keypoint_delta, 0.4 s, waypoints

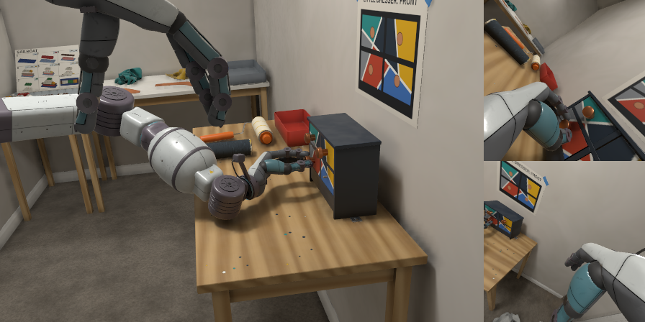R -110 122 458, 0 100 0, 99 0 10, 119, tips 21 -14 152, 30 130 154, 6 130 155. L 136 448 1062, 99 0 11, 11 0 -99, 16, tips 21 -40 153, 33 -77 154, 8 -77 154. Base. Camera 536, -3 38 93, 100 7 0

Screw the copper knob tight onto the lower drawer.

R500500500t500500500 L500500502501495495500505503t500501500i500499500m500499500 B500500500
